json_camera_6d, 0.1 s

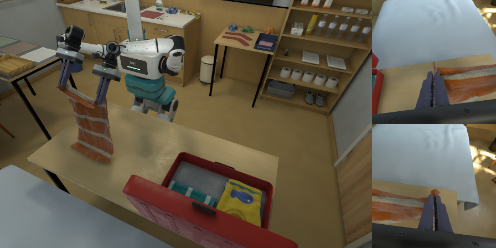R -617 -202 1010, -29 95 4, -92 -29 28, 4. L -417 -108 971, -29 95 5, -91 -30 27, 4. Base. Camera 968, 3 -73 -69
{"right": {"position": [-0.617, -0.202, 1.010], "rotation": [-0.276, -0.040, -0.960, -0.915, -0.295, 0.275], "gripper": 0.004}, "left": {"position": [-0.417, -0.108, 0.971], "rotation": [-0.277, -0.031, -0.960, -0.915, -0.296, 0.274], "gripper": 0.004}, "base": [0.000, 0.000, 0.000]}

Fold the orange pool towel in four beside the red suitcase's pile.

{"right": {"position": [-0.602, -0.209, 1.051], "rotation": [-0.307, 0.061, -0.950, -0.915, -0.293, 0.277], "gripper": 0.002}, "left": {"position": [-0.402, -0.114, 1.011], "rotation": [-0.307, 0.061, -0.950, -0.915, -0.293, 0.277], "gripper": 0.005}, "base": [0.000, 0.000, 0.000]}
